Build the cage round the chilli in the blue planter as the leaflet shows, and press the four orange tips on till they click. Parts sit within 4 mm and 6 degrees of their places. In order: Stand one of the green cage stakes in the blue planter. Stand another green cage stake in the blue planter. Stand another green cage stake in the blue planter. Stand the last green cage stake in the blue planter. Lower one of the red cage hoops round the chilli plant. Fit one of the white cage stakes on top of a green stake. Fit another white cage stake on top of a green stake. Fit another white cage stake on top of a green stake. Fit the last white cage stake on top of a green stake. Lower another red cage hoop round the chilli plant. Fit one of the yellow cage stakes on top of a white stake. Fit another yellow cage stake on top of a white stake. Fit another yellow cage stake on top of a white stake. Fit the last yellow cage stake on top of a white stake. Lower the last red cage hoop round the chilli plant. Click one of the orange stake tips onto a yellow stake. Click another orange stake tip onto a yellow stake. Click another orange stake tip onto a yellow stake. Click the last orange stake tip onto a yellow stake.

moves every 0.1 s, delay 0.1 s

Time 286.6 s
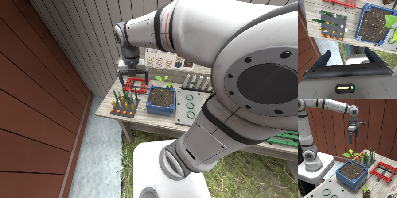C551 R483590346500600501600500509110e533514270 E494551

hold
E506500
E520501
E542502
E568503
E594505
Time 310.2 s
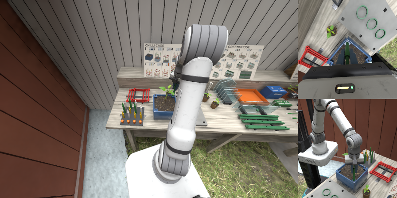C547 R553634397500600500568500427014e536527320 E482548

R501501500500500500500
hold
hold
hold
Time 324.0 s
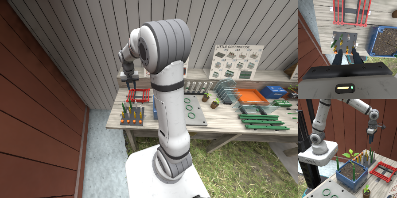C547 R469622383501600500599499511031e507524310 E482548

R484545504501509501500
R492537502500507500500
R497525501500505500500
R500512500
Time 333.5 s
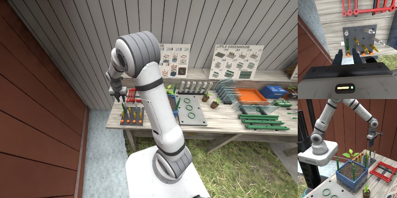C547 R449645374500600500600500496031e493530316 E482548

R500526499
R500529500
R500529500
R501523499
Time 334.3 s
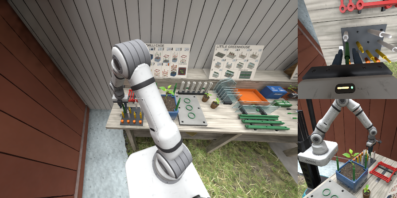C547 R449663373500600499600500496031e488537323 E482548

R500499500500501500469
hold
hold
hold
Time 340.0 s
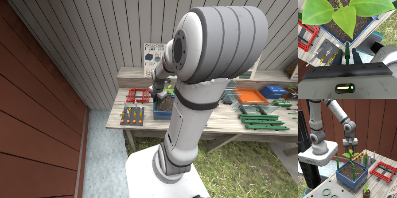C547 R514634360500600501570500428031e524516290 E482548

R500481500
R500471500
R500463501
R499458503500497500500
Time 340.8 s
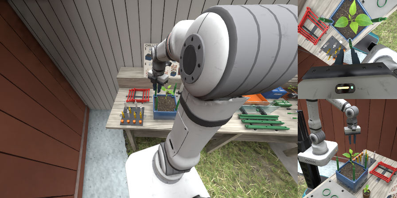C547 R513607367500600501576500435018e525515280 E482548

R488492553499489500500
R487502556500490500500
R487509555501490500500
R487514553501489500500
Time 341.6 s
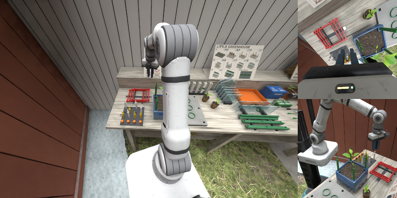C548 R503614409500600499592500462017e518527320 E482548

R494551524501489500500
R495555518501489500500
R497556513501490500500
R498556509501490500500
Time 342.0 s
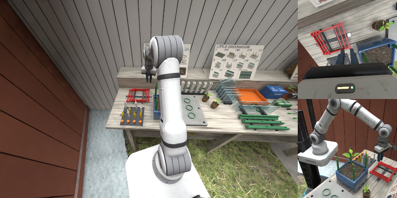C547 R501636419500600499597499477017e515537335 E482548

R499555506500490501500
R500551503500490501500
R500543502501492500500
R500531500501494500500
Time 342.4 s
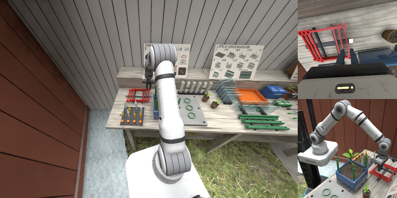C548 R501658422500600499600500491017e514546346 E482548

R500519499
R500508500500499500500
R500502500
hold
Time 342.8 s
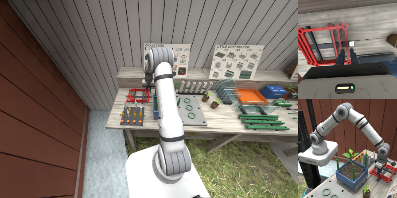C547 R501665422500600500600500495017e513551349 E482548

hold
hold
R500507500
R500514500500499500500
R500519499
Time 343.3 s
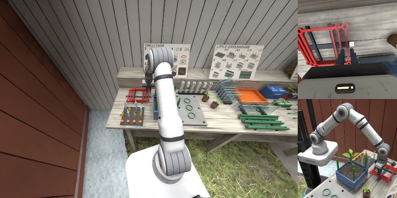C547 R501667422500600500600500495017e513551350 E482548

R500519499
R500518499
R500514500
R500508500
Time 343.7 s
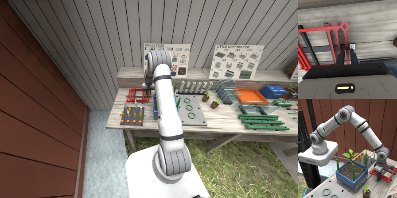C548 R501675422500600499600500496017e512555353 E482548

hold
hold
R500500500500500500483
R500500500
hold
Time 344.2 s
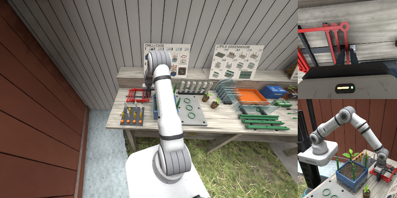C547 R501677422500600500600500496012e512556354 E482548

hold
hold
hold
R500491500
R500481500
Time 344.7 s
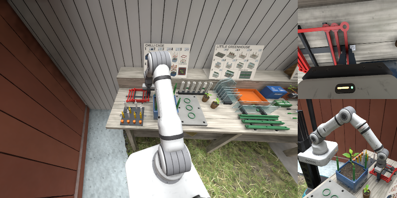C547 R501677422500600500600500496007e512556354 E482548

R500467500
R501456500
R501448499
R502445498
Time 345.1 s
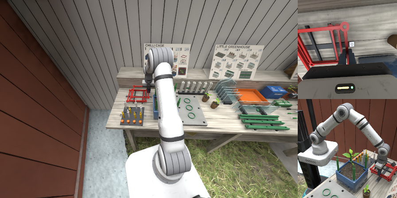C548 R501664422500600500600500496007e513550348 E482548

R503444498
R504444497
R505444496
R507445494500499500500
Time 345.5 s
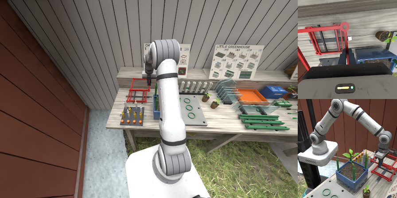C547 R502640421500600500600500496007e515540339 E482548

R510446491
R513447488
R519452483
R525459478
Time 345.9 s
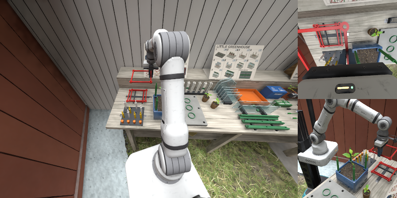C547 R506617417500600500600500497007e518532329 E482548

R532470472
R537478468
R539483466
R540483465
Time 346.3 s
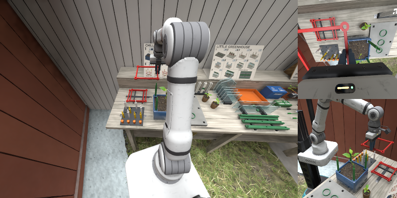C547 R519603406500600500600500497007e524524315 E482548

R541485464
R541488463
R541497464
R539506466
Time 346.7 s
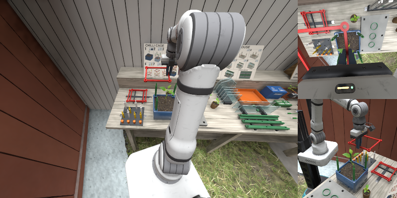C547 R536597390500600500600500497007e528519300 E482548

R531519473
R521529481
R511529490
R505521497500499500500
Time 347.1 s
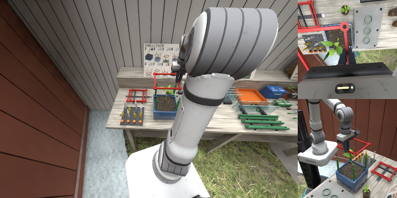C547 R549604379500600500600500497007e530517293 E482548

R501510499
hold
hold
hold
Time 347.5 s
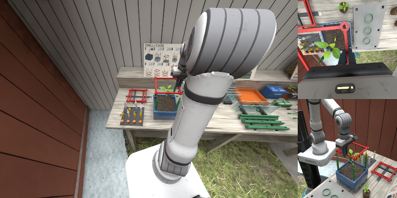C547 R550610378500600500600500498007e531517294 E482548

R503507501
R505515502
R505521502
R504523501
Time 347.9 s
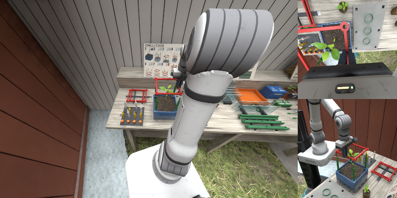C547 R551613378500600500600500498007e531518296 E482548

R502520500
R501515500
R500512499
R500512499
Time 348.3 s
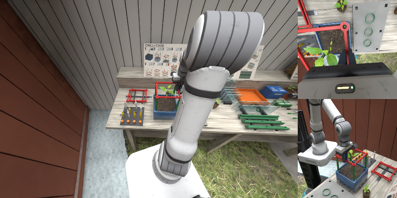C547 R552621378500600500600500498007e532519299 E482548

R500512500
R500510500
R500506500
hold
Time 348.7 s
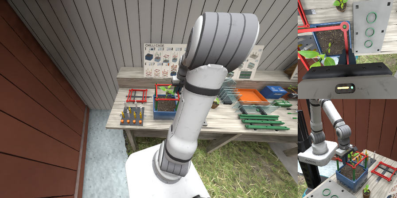C547 R552626378500600500600500498007e533519302 E482548

hold
R500501500500500500511
hold
hold
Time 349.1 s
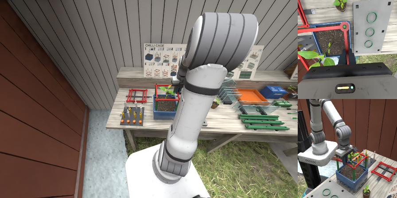C547 R553627378500600500600500498009e533519302 E482548

hold
R500495500
R500488500
R499477500
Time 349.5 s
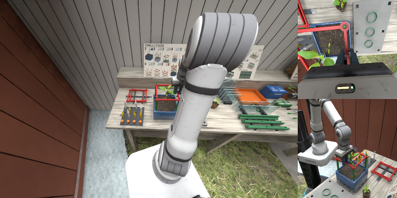C547 R552626378500600500600500498018e533519302 E482548

R499465500
R496456500
R492451499
R484451499499501500513
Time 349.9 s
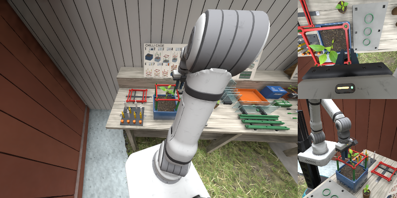C547 R552613378500600500600500498018e531518296 E482548

R475455498
R464467497
R455482496
R450497496
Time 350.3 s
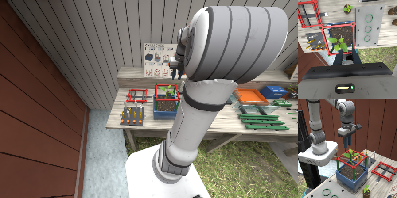C547 R541594377501600499600499497031e528516288 E482548

R449509496
R450516495
R450520495
R452524495
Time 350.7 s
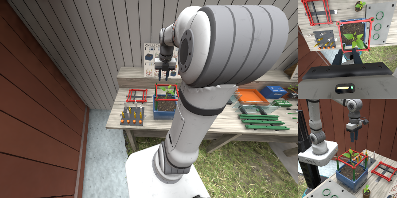C547 R520596376501600499600499497031e525516286 E482548

R454528496
R458533496
R461538497501501501500
R466542497
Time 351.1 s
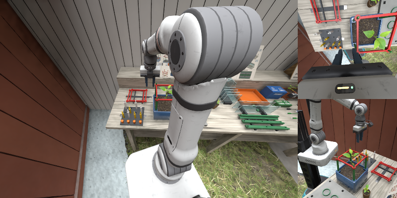C547 R501608374501600499600499497031e522516290 E482548

R472545497
R478549497500500500500
R483551498
R488550499
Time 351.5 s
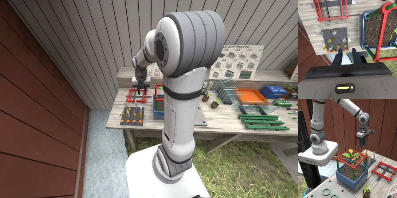C547 R488626373501600500600499496031e516519299 E482548

R493546499
R497537499
R498526499
R499515500
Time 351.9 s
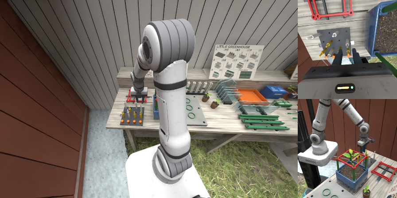C548 R485646372501600500600499496031e510523311 E482548

hold
hold
hold
hold
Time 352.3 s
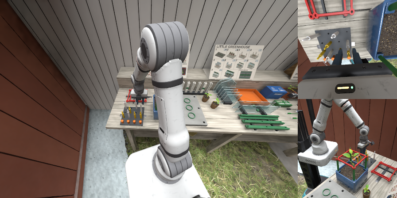C547 R484650373500600500600500496031e509525313 E482548

R501506499
R501514498
R501522498
R501527499
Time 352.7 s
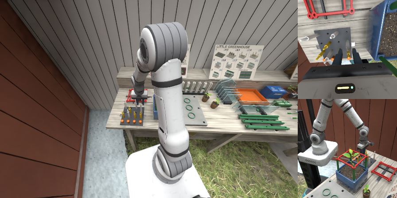C547 R485652372500600500600500496031e509525315 E482548

R501530499
R501529500
R500523500
R500516499
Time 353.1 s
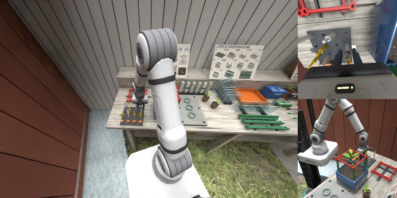C547 R485665372500600500600500496031e505530323 E482548

R500508499
hold
hold
R500499500500500500469
hold
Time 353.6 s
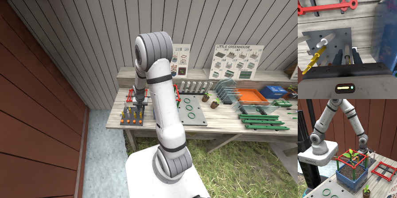C547 R485669372500600500600500496031e504532326 E482548

hold
hold
hold
hold
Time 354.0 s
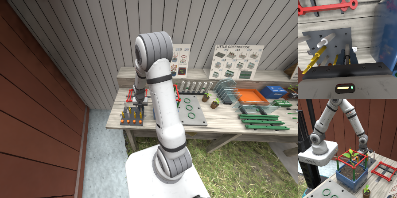C547 R485669372500600500600500496015e504532326 E482548

hold
hold
R500491500
R500481500
R501468500
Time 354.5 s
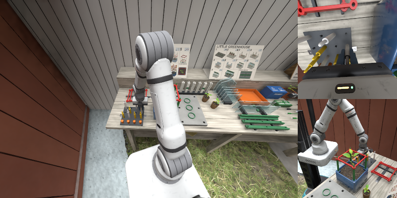C548 R485666372500600500600500496014e505532325 E482548

R501458500
R502449501
R503445501
R504443502
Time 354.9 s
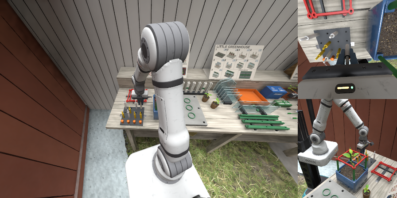C547 R485648372500600500600500496014e509525313 E482548

R506444503
R510444504
R513445505
R516446507
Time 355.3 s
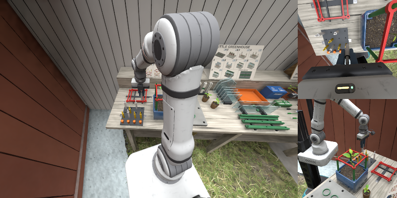C547 R489624373500600500600500496014e516519299 E482548

R520448509500499500500
R525452510
R531456512
R538463515
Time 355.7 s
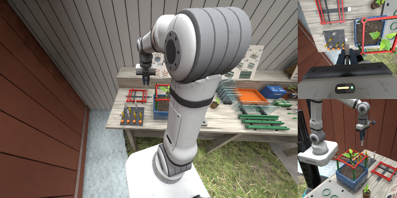C547 R498602377500600500600500497014e521517292 E482548

R544470517
R549480519
R552487520
R553492520
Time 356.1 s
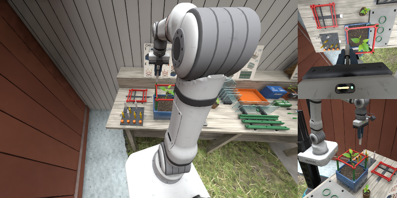C547 R517590384500600500600500497014e524517292 E482548

R553494520
R553499520
R552505520
R545515517500499500500
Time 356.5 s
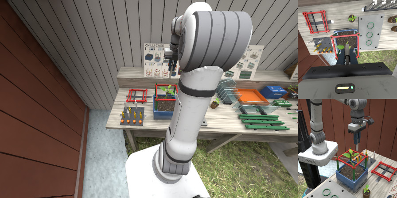C547 R540588392500600500600500497014e528519300 E482548

R535524513
R521525508
R509520504
R502511501
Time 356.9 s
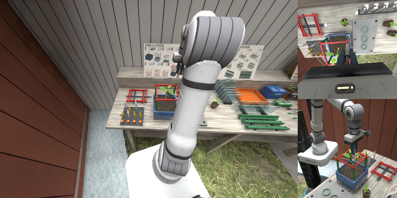C548 R553597397500600499600500498014e533521308 E482548

hold
hold
hold
R500506499
R500513498
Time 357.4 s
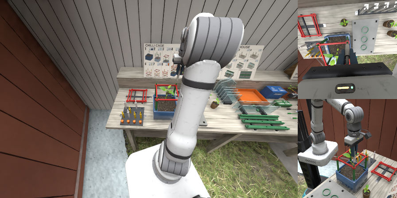C547 R553599397500600500600500498014e534522309 E482548

R500518498
R500518499
R500515500
R500512500
